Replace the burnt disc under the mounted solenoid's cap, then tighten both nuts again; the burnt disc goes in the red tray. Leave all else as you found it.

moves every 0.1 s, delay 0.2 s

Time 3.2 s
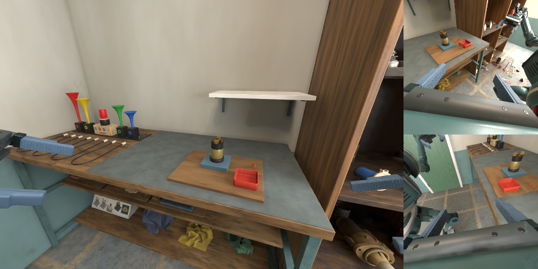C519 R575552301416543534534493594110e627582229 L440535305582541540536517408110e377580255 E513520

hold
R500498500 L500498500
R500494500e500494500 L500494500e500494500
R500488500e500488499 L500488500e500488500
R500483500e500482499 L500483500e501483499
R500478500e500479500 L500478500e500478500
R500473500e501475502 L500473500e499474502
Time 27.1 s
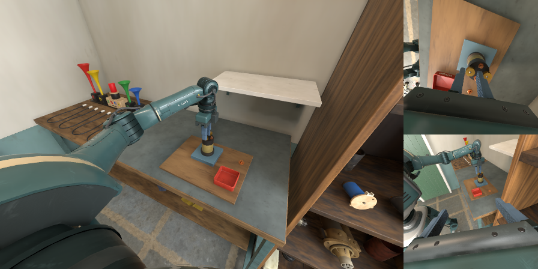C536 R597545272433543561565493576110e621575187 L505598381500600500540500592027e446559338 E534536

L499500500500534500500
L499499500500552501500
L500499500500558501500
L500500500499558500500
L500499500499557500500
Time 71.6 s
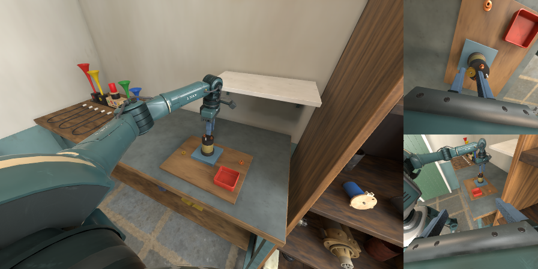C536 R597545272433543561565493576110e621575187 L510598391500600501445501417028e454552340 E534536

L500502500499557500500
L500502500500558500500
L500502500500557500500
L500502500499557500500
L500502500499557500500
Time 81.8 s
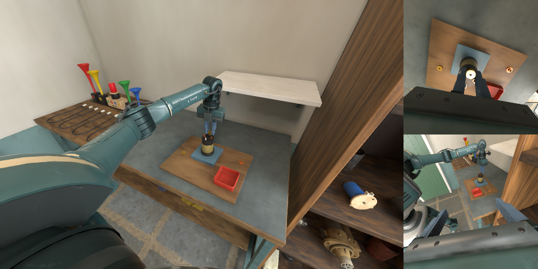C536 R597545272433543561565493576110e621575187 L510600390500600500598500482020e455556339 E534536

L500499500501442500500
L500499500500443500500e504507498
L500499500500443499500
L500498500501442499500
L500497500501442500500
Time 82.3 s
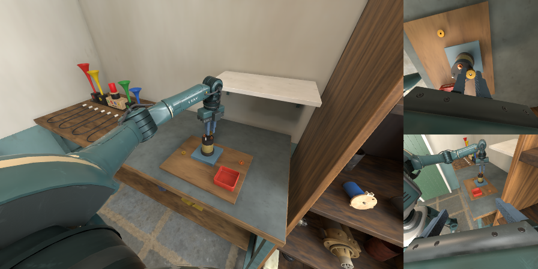C536 R597545272433543561565493576110e621575187 L510600390500600500566500575020e457559339 E534536

L500496500501443500500
L500495500501443500500
L500498500500456500500
L501501500500477500500
L500501500
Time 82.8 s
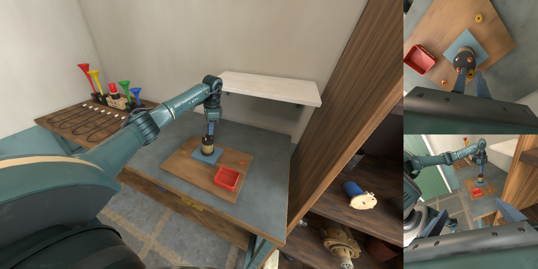C536 R597545272433543561565493576110e621575187 L510598391500600500478500598020e458560339 E534536

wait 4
L499500500
hold
hold
hold
L500493500500502500500
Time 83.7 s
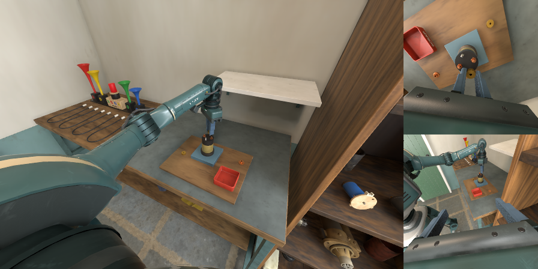C536 R597545272433543561565493576110e621575187 L510599390500600500459500591020e458561338 E534536

L500486499500506500500
L499481494500522500500
L497483486500538500500
L495489476499548500500e476492501
L493497469499550500500e469491500
L492502465499552500500e469495498
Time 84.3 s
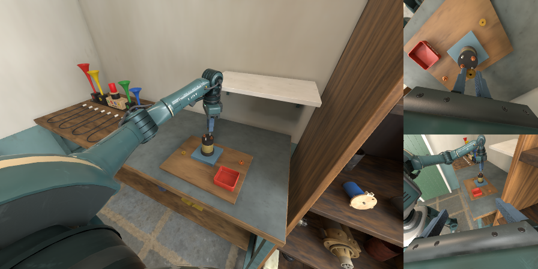C536 R597545272433543561565493576110e621575187 L509591387500600501497499600020e452557339 E534536

L493505465499552500500e473501496
L494509469499551501500
L494514472499551501500
L495518475499552500500
L495522477499552500500
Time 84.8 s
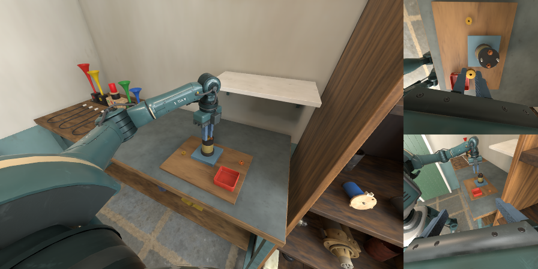C536 R597545272433543561565493576110e621575187 L505594370500600501579500562020e439557337 E534536

L495525479499551500500
L496528481499551500500
L496530482499551500500
L497532483500552500500
L497532483500552500500
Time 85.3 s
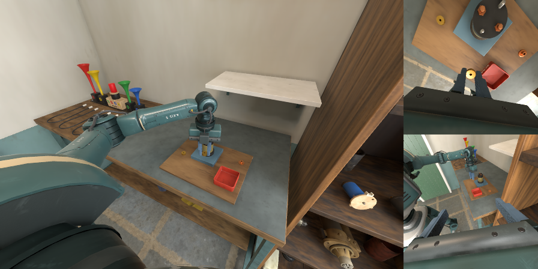C536 R597545272433543561565493576110e621575187 L503607359500600500596500473020e432561334 E534536

L497531484500551500500
L497529488499546499500
L498525492499538499500
L499519496500524500500
L500513499500510500500
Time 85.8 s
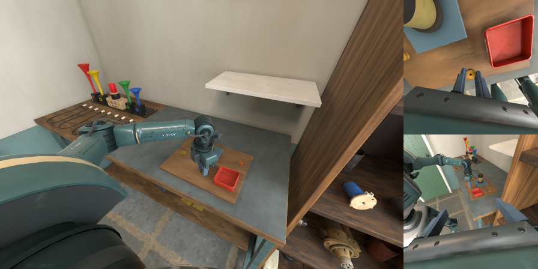C536 R597545272433543561565493576110e621575187 L502623351500600500541500409020e429565332 E534536

L500507500500502500500
hold
hold
L500500500500500500540
L500500500500500500540
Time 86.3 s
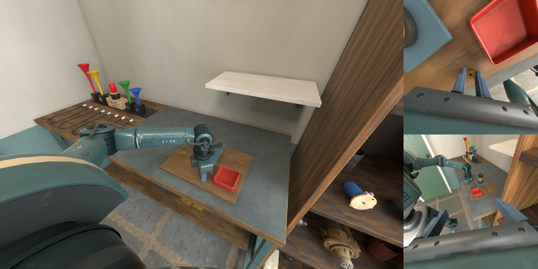C536 R597545272433543561565493576110e621575187 L501628350500600500527500404020e429566332 E534536

L500499500500500500540
L500499500500500500540
L500499500500500500533
L500500500
hold
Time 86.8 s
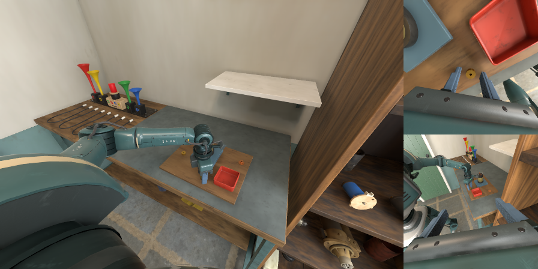C536 R597545272433543561565493576110e621575187 L501628350500600500527500404053e429566332 E534536

hold
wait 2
L500498500
L500489502503497498500
L501479507507494496500
L501472515511491492500
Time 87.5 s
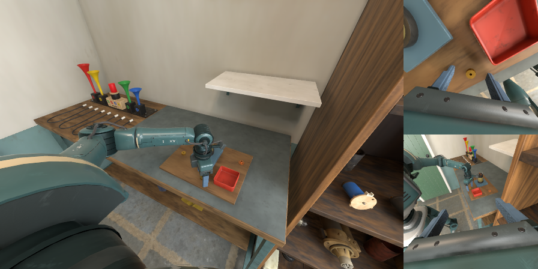C536 R597545272433543561565493576110e621575187 L501627350500600500527500404072e429566332 E534536

L501468522514488487500
L500467525515487484500
L500467525514487483500
L501468527513487481500
L501471528511488480500
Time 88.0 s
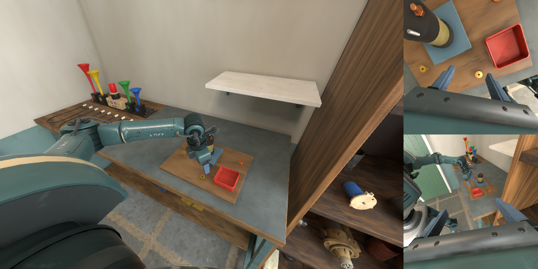C536 R597545272433543561565493576110e621575187 L502611360518595524547514413072e418559328 E534536

L501475529509489479500
L500478530508490478500
L499486527506492480500
L499492523504494483500
L500496513502497490500
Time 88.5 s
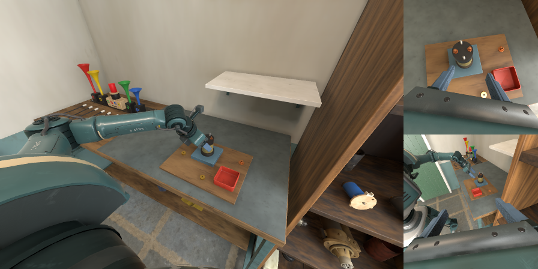C536 R597545272433543561565493576110e621575187 L501598375543577547568507427072e407555322 E534536

L500499505
hold
hold
hold
hold
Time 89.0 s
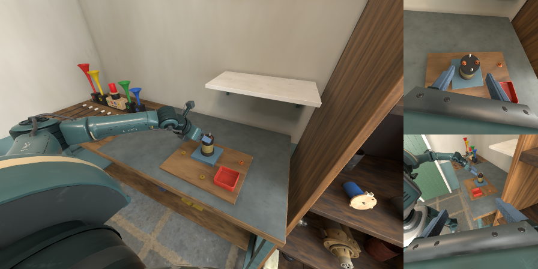C536 R597545272433543561565493576110e621575187 L501596380550570551571500430072e406554321 E534536

L501500499
hold
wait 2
L506508507
L511516514
L514522516
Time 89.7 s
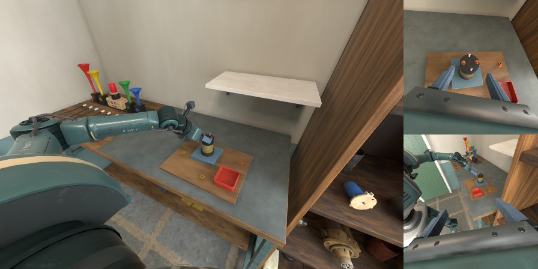C536 R597545272433543561565493576110e621575187 L502597381550570551571500430072e407555321 E534536

L513520515
L511516511
L508511508
L504506504
hold
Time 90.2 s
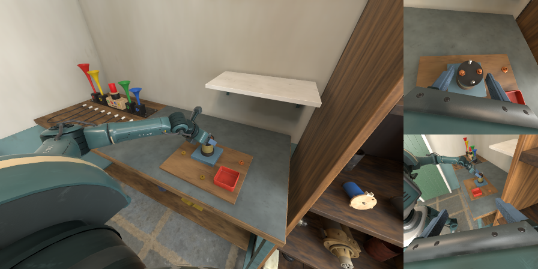C536 R597545272433543561565493576110e621575187 L508606387550571550571500430072e414562325 E534536

hold
hold
hold
L499499501
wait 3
L500500500500500500460
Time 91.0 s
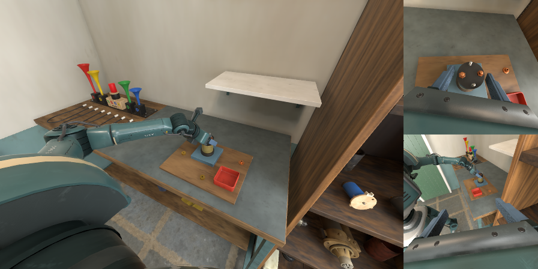C536 R597545272433543561565493576110e621575187 L508607388550571550571500430072e415562325 E534536

L500500500500500500460
L500500500500500500460
L500500500500500500460
L500500500500500500490
L500500500500500500490
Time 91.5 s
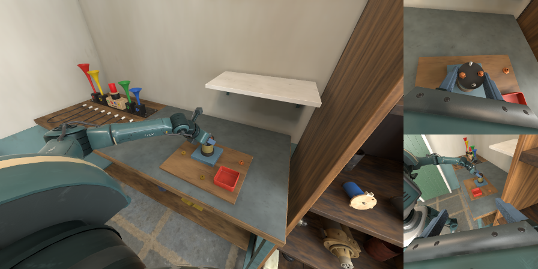C536 R597545272433543561565493576110e621575187 L508607388550571550571500430054e415562325 E534536

L500498500500500500490
L500490500
L500480500
L500474500
L498475498
L490480488
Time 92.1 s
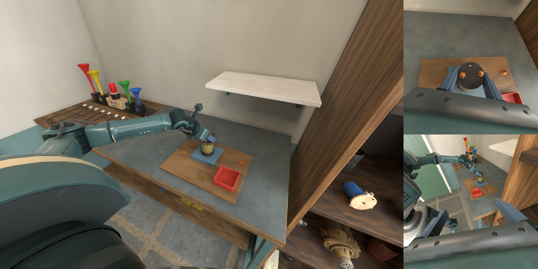C536 R597545272433543561565493576110e621575187 L508601388550571550571500430053e414561325 E534536

L479486476
L468493466500501500500
L466504462
L471520466499501500500
L478536474499501500500
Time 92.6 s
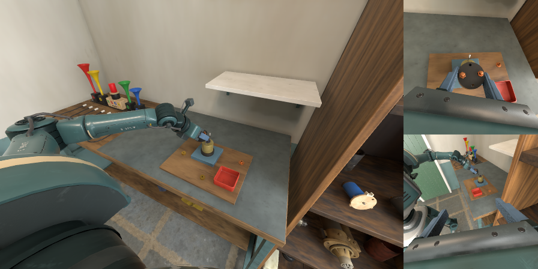C536 R597545272433543561565493576110e621575187 L497594375550570551571500429053e401550317 E534536

L487548485
L495553493500502500500
L499551497
L500544498
L500531499
